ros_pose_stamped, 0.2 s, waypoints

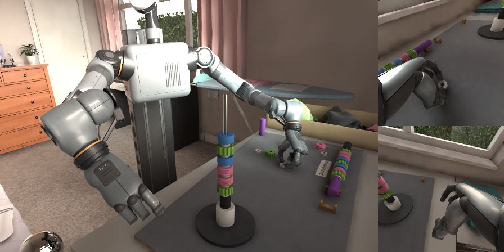R 738 -278 172, -16 39 -91, 98 18 -9, 30, tips 17 14 108, 27 78 109, 6 44 74, -13 40 67. L 574 290 21, -11 -40 -91, -99 8 9, 8, tips 17 -28 108, 25 -61 109, 6 -44 70, -13 -40 62. Base. Camera 1146 -368 489, -85 40 -34, 44 89 -5
right_pose: {position: {x: 0.7385, y: -0.2781, z: 0.1717}, orientation: {x: -0.632, y: -0.745, z: -0.099, w: 0.191}}
right_gripper: {position: 0.0296}
right_thumb: {thumb_x: 0.0167, thumb_y: 0.0145, thumb_z: 0.1080}
right_index: {index_x: 0.0268, index_y: 0.0776, index_z: 0.1091}
right_middle: {middle_x: 0.0056, middle_y: 0.0435, middle_z: 0.0745}
right_ring: {ring_x: -0.0131, ring_y: 0.0401, ring_z: 0.0668}
left_pose: {position: {x: 0.5741, y: 0.2905, z: 0.0213}, orientation: {x: 0.669, y: -0.711, z: 0.111, w: 0.183}}
left_gripper: {position: 0.0082}
left_thumb: {thumb_x: 0.0172, thumb_y: -0.0279, thumb_z: 0.1080}
left_index: {index_x: 0.0253, index_y: -0.0614, index_z: 0.1089}
left_middle: {middle_x: 0.0056, middle_y: -0.0438, middle_z: 0.0704}
left_ring: {ring_x: -0.0132, ring_y: -0.0402, ring_z: 0.0621}
base: {forward: 0.0000, left: 0.0000, turn_left: 0.000}

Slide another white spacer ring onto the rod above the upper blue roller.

right_pose: {position: {x: 0.7385, y: -0.2783, z: 0.1716}, orientation: {x: -0.632, y: -0.745, z: -0.099, w: 0.191}}
right_thumb: {thumb_x: 0.0168, thumb_y: 0.0137, thumb_z: 0.1080}
right_index: {index_x: 0.0264, index_y: 0.0776, index_z: 0.1092}
right_middle: {middle_x: 0.0056, middle_y: 0.0442, middle_z: 0.0741}
right_ring: {ring_x: -0.0133, ring_y: 0.0401, ring_z: 0.0669}
left_pose: {position: {x: 0.5742, y: 0.2904, z: 0.0426}, orientation: {x: 0.669, y: -0.712, z: 0.111, w: 0.183}}
left_gripper: {position: 0.0000}
left_thumb: {thumb_x: 0.0181, thumb_y: -0.0354, thumb_z: 0.1049}
left_index: {index_x: 0.0248, index_y: -0.0540, index_z: 0.1063}
left_middle: {middle_x: 0.0056, middle_y: -0.0437, middle_z: 0.0675}
left_ring: {ring_x: -0.0132, ring_y: -0.0402, ring_z: 0.0592}
